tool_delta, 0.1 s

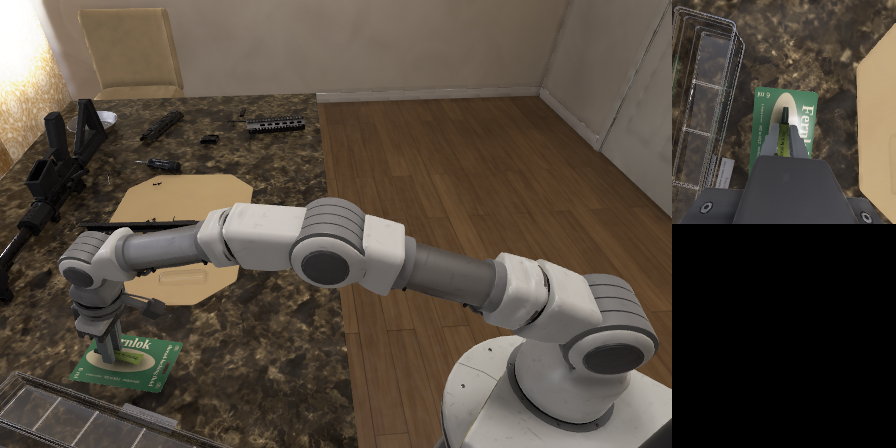R -392 660 419, -23 97 3, 14 0 99, 14. Camera 1594, 0 65 76, 100 0 0

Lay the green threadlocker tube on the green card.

R498500507500500500497
